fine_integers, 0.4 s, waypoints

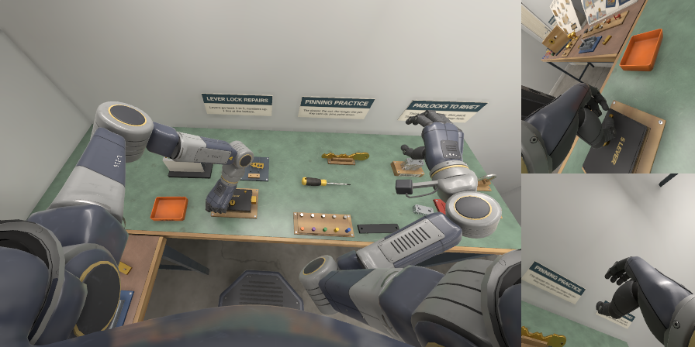R 479 -358 354, 77 -4 -64, 64 -3 77, 50, tips 15 14 124, 21 79 126, 4 79 125, -12 80 122, -28 82 109. L 390 169 44, 0 0 -100, 79 -61 0, 6, tips 17 -32 107, 18 -62 107, 6 -44 74, -10 -40 66, -22 -39 59. Base. Head 3 58. Camera 103 4 740, 53 3 -85, 5 -100 0
47898,-35825,35428,17395,16479,7678,5024,1451,1417,12446,2100,7935,12565,406,7948,12515,-1240,8009,12173,-2751,8182,10944,38967,16918,4354,-28168,-13908,-11,596,1732,-3202,10679,1836,-6234,10741,646,-4360,7378,-964,-4011,6560,-2153,-3875,5935,0,0,0,545,10121

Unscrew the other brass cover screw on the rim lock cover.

47894,-35840,35423,17395,16479,7680,5029,1464,1385,12449,2096,7953,12566,404,7899,12540,-1243,7991,12170,-2743,8223,10869,38852,16921,3238,-28167,-13910,-8,588,1736,-3208,10678,1860,-6173,10805,572,-4355,7324,-969,-4008,6528,-2134,-3871,5930,-7,0,1,552,10118
